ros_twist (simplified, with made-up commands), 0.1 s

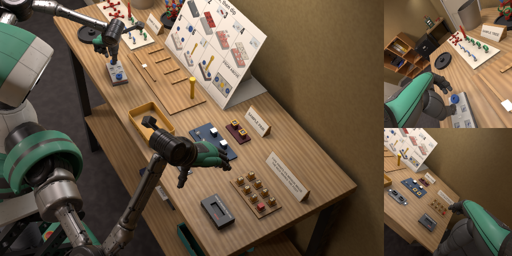R 365 -472 261, 0 0 -100, 100 0 0, 96, tips 15 -12 123, 21 106 124, 4 106 125, -13 107 122, -28 104 102. L 529 258 52, 0 0 -100, -13 -99 0, 32, tips 15 -24 125, 24 -70 126, 6 -70 125, -10 -41 66, -21 -39 59. Base. Camera -129 -1064 1292, 41 52 -75, 79 -61 1

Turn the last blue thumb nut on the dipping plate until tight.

right_twist: {linear: {x: 0.000, y: 0.000, z: 0.000}, angular: {x: 0.00, y: 0.00, z: 0.00}}
right_gripper: {position: 0.096}
right_thumb: {thumb_x: 0.000, thumb_y: 0.000, thumb_z: 0.000}
right_index: {index_x: 0.000, index_y: 0.000, index_z: 0.000}
right_middle: {middle_x: 0.000, middle_y: 0.000, middle_z: 0.000}
right_ring: {ring_x: 0.000, ring_y: 0.000, ring_z: 0.000}
right_little: {little_x: 0.000, little_y: 0.000, little_z: 0.000}
left_twist: {linear: {x: 0.004, y: -0.011, z: 0.005}, angular: {x: -0.01, y: -0.07, z: 1.96}}
left_gripper: {position: 0.032}
left_thumb: {thumb_x: 0.000, thumb_y: 0.000, thumb_z: 0.000}
left_index: {index_x: 0.000, index_y: 0.000, index_z: 0.000}
left_middle: {middle_x: 0.000, middle_y: 0.000, middle_z: 0.000}
left_ring: {ring_x: 0.000, ring_y: 0.000, ring_z: 0.000}
left_little: {little_x: 0.000, little_y: 0.000, little_z: 0.000}
cmd_vel: {linear: {x: 0.000, y: 0.000}, angular: {z: 0.00}}
